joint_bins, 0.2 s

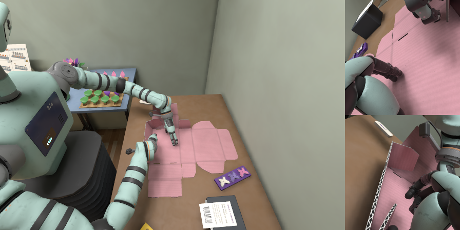R joints 54 27 -64 98 71 -50 16, 406 89 43, -2 22 -98, 32 93 20, 30, tips 13 10 91, 13 68 91, 5 36 63. L joints 40 45 -41 88 96 -66 -20, 499 162 13, 2 -3 -100, -37 93 -3, 81, tips 13 11 102, 17 -89 104, 3 -90 105. Torso joints 273. Base. Camera 477 -419 725, 4 73 -68, 100 -7 -1

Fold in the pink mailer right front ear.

128 128 128 128 128 128 128 94 127 128 128 128 128 128 128 128 128 128 128 128 128 128 128 128 231 128 128 128 128 128 128 128 128 128 128 128 128 128
